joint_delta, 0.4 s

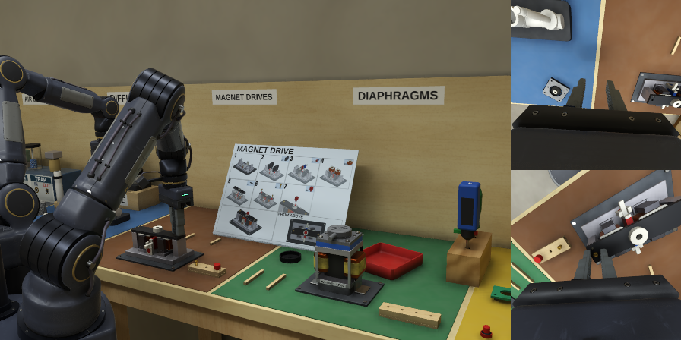R joints -25 46 17 89 -31 63 -120, 432 50 89, 0 0 -100, 5 100 0, 16. L joints 15 9 -4 94 -19 71 7, 402 400 182, 0 0 -100, 35 -94 0, 35. Torso joints 509. Base. Camera -184 -1082 499, 60 77 -20, 78 -62 -4

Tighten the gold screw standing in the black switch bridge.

R542510563502454516255492 B500500500
